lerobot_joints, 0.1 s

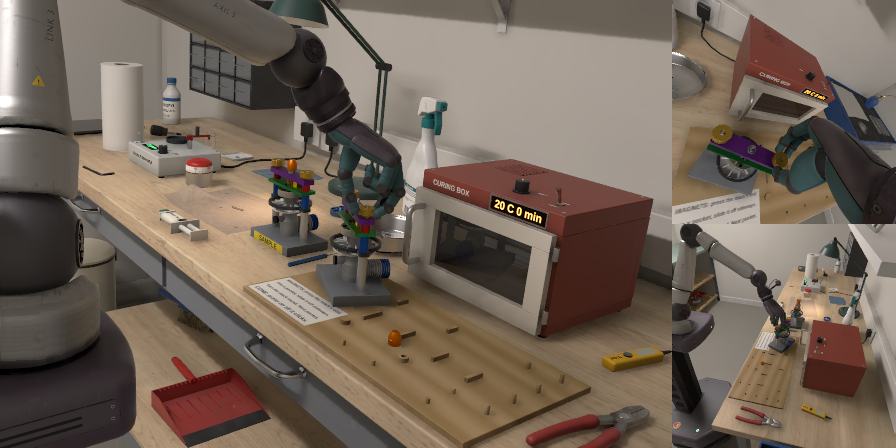R joints -66 28 -65 104 3 34 40, 548 59 162, 0 1 -100, 85 -52 0, 18, tips 14 29 124, 24 62 125, 6 62 125, -10 42 57, -22 41 52. Torso joints 666. Base. Camera -97 -702 456, 58 75 -31, 80 -59 7
{"j1.pos": -66.1, "j2.pos": 27.6, "j3.pos": -65.2, "j4.pos": 104.1, "j5.pos": 3.1, "j6.pos": 34.0, "j7.pos": 39.5, "grip.pos": 19, "thumb_x.pos": 14.3, "thumb_y.pos": 29.2, "thumb_z.pos": 124.0, "index_x.pos": 23.8, "index_y.pos": 62.3, "index_z.pos": 125.3, "middle_x.pos": 6.0, "middle_y.pos": 62.0, "middle_z.pos": 125.3, "ring_x.pos": -10.3, "ring_y.pos": 42.3, "ring_z.pos": 57.3, "little_x.pos": -22.1, "little_y.pos": 40.9, "little_z.pos": 52.1, "t1.pos": 665.8, "forward.pos": 0.0, "left.pos": 0.0, "turn_left.pos": 0.0}

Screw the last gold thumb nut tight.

{"j1.pos": -69.0, "j2.pos": 38.5, "j3.pos": -71.6, "j4.pos": 97.8, "j5.pos": 6.1, "j6.pos": 47.3, "j7.pos": 57.3, "grip.pos": 3, "thumb_x.pos": 15.5, "thumb_y.pos": 34.1, "thumb_z.pos": 122.8, "index_x.pos": 23.0, "index_y.pos": 58.8, "index_z.pos": 124.4, "middle_x.pos": 6.0, "middle_y.pos": 59.4, "middle_z.pos": 124.3, "ring_x.pos": -10.4, "ring_y.pos": 42.4, "ring_z.pos": 57.3, "little_x.pos": -21.7, "little_y.pos": 40.9, "little_z.pos": 52.2, "t1.pos": 665.8, "forward.pos": 0.0, "left.pos": 0.0, "turn_left.pos": 0.0}
